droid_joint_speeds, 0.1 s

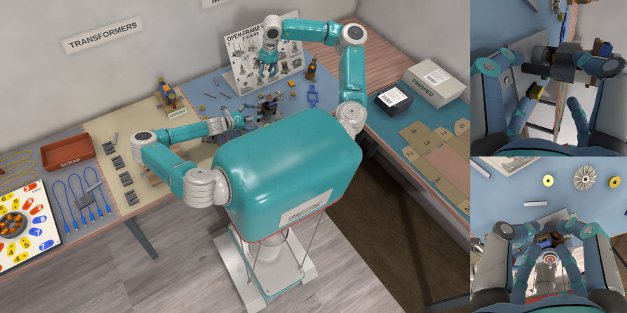R joints 98 60 -74 99 -75 93 37, 472 -208 197, 1 1 -100, -92 -40 -1, 31, tips 0 -22 124, 22 0 124, 0 22 123, -22 0 123. L joints 70 35 -86 107 30 -5 -96, 382 -106 55, 7 -95 -31, 72 -16 67, 76, tips 0 44 123, 45 0 123, 0 -45 123, -45 0 123. Torso joints 367. Base. Camera -368 390 1128, 47 -26 -84, -46 -89 1

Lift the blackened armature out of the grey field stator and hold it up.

[0.14, 0.16, -0.06, 0.67, 0.14, -0.19, 2.36, 0.76, 0.000, 0.000, 0.000, 0.000, 0.000, 0.000, 0.000, 0.000, 0.000, 0.000, 0.000, 0.000, -0.01, 0.00, 0.00, 0.00, 0.00, 0.00, 0.00, 0.40, 0.000, 0.000, 0.000, 0.000, 0.000, 0.000, 0.000, 0.000, 0.000, 0.000, 0.000, 0.000, 0.001, 0.000, 0.000, 0.00]
